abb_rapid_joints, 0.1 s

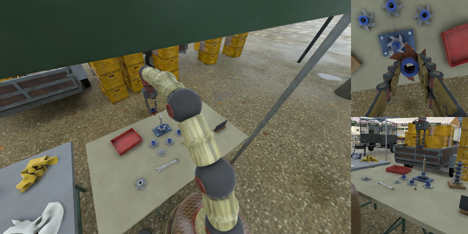R joints -14 31 14 59 0 75 1, 730 172 274, 1 1 -100, -21 98 0, 32. Torso joints 163. Base. Camera 58 172 856, 68 -18 -71, -25 -97 0
MoveAbsJ [-13.7,30.6,14.2,59.2,0.3,75.3,1.5], vmax, fine, tool0;
g_MoveTo 31.9;
Set_torso [163.0];
Set_base [0.0,0.0,0.0];

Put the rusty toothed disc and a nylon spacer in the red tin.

MoveAbsJ [-17.8,31.6,13.8,58.1,0.2,75.9,4.7], vmax, fine, tool0;
g_MoveTo 0.0;
Set_base [0.1,0.0,0.0];
